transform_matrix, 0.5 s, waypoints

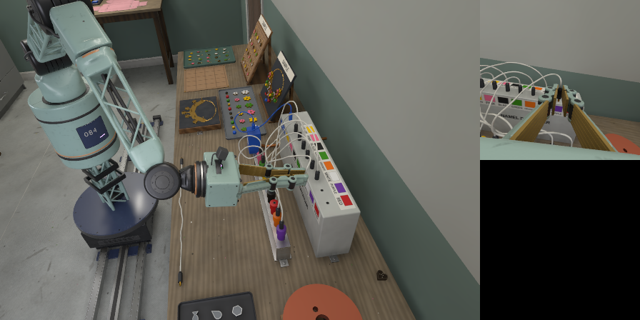R 1150 75 256, 66 73 -18, 74 -67 1, 11. Camera 1434 -450 844, -51 55 -66, 77 63 -7
matrix: 0.115 0.744 0.659 1.150 0.141 -0.668 0.730 0.075 0.983 0.009 -0.182 0.256; gripper: 0.011

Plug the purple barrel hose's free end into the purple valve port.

matrix: 0.084 0.729 0.679 1.186 0.090 -0.684 0.724 0.113 0.992 0.000 -0.123 0.235; gripper: 0.000
